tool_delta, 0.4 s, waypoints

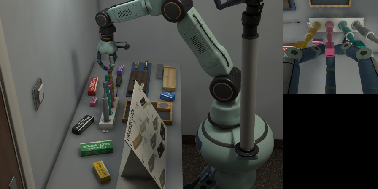R -155 844 1577, 0 100 -1, -57 -1 -82, 13, tips 0 -18 145, 13 6 143, -10 5 143. Base. Camera 1099, 0 53 85, 100 0 0

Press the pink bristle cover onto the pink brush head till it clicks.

R500500521500500500487t501518491i481484485m511492493
